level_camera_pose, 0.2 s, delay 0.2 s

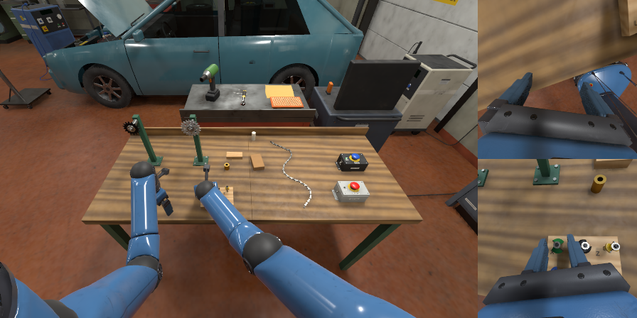R -150 765 566, -15 76 63, 97 0 23, 39. L -329 751 463, 0 100 2, 84 2 -54, 94. Camera 822, 0 71 70, 100 0 0
R463691391485576563597500523039 L418688366500600502584502446094

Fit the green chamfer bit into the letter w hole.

R463693392485576563597500523039
